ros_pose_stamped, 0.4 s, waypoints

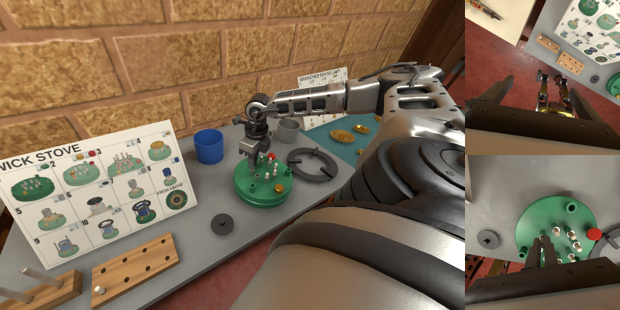R 354 -424 118, 0 0 -100, 16 -99 0, 9. L 393 209 456, 0 0 -100, 0 -100 0, 110. Base. Head -46 41. Camera 98 -60 542, 52 -54 -66, -72 -70 0
right_pose: {position: {x: 0.3542, y: -0.4235, z: 0.1181}, orientation: {x: -0.997, y: -0.080, z: 0.001, w: 0.001}}
right_gripper: {position: 0.0085}
left_pose: {position: {x: 0.3933, y: 0.2090, z: 0.4558}, orientation: {x: -1.000, y: -0.001, z: -0.002, w: 0.002}}
left_gripper: {position: 0.1100}
base: {forward: 0.0000, left: 0.0000, turn_left: 0.000}
head: {pan: -0.800, tilt: 0.719}

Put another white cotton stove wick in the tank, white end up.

right_pose: {position: {x: 0.3542, y: -0.4235, z: 0.1044}, orientation: {x: -0.997, y: -0.078, z: 0.001, w: 0.001}}
right_gripper: {position: 0.0000}
left_pose: {position: {x: 0.3934, y: 0.2088, z: 0.4560}, orientation: {x: -1.000, y: -0.001, z: -0.002, w: 0.002}}
base: {forward: -0.0001, left: 0.0000, turn_left: 0.000}
head: {pan: -0.799, tilt: 0.719}
